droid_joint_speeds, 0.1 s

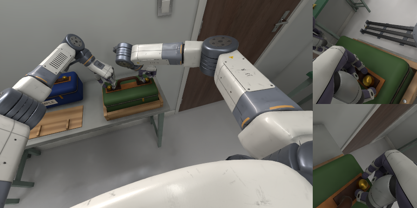R joints 86 17 -97 78 -123 102 -57, 630 -128 155, 0 0 -100, 45 -89 0, 13, tips 15 28 124, 15 68 126, 6 43 74, -10 40 66, -21 39 60. L joints 76 11 -68 39 103 -94 -94, 630 73 159, 0 0 -100, 51 86 0, 18, tips 15 -24 124, 15 -70 125, 6 -43 74, -10 -40 66, -21 -39 59. Torso joints 730. Base. Camera 119 -22 632, 56 -18 -81, -30 -95 0

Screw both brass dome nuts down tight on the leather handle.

[0.00, 0.00, 0.00, -0.01, 0.00, 0.00, -0.01, 0.82, 0.000, 0.000, 0.000, -0.010, -0.002, 0.001, 0.000, 0.000, 0.000, 0.000, 0.000, 0.000, 0.000, 0.000, 0.000, 0.00, -0.01, 0.00, -0.02, 0.00, 0.00, -0.01, 0.81, 0.000, 0.000, 0.000, 0.000, 0.000, 0.000, 0.000, 0.000, 0.000, 0.000, 0.000, 0.000, 0.000, 0.000, 0.000, 0.000, 0.000, 0.000, 0.00]
